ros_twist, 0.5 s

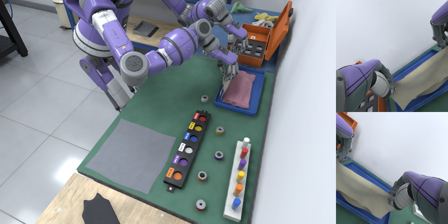R 572 -86 135, 15 0 -99, 99 1 15, 0, tips 16 42 123, 21 56 125, 4 57 125, -13 52 121. L 571 104 135, 15 1 -99, -99 -1 -15, 0, tips 16 -42 122, 20 -57 124, 4 -58 124, -12 -55 122. Base. Camera 656 -889 731, -27 63 -73, 92 40 0

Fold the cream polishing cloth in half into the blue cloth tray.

right_twist: {linear: {x: 0.017, y: 0.001, z: -0.028}, angular: {x: -0.01, y: 0.03, z: 0.00}}
right_gripper: {position: 0.000}
right_thumb: {thumb_x: 0.000, thumb_y: 0.000, thumb_z: 0.000}
right_index: {index_x: 0.000, index_y: 0.000, index_z: 0.000}
right_middle: {middle_x: 0.000, middle_y: 0.000, middle_z: 0.000}
right_ring: {ring_x: 0.000, ring_y: 0.000, ring_z: 0.000}
left_twist: {linear: {x: 0.018, y: 0.000, z: -0.029}, angular: {x: -0.01, y: 0.03, z: 0.00}}
left_gripper: {position: 0.000}
left_thumb: {thumb_x: 0.000, thumb_y: 0.000, thumb_z: 0.000}
left_index: {index_x: 0.000, index_y: 0.000, index_z: 0.000}
left_middle: {middle_x: 0.000, middle_y: 0.000, middle_z: 0.000}
left_ring: {ring_x: 0.000, ring_y: 0.000, ring_z: 0.000}
cmd_vel: {linear: {x: 0.000, y: 0.000}, angular: {z: 0.000}}
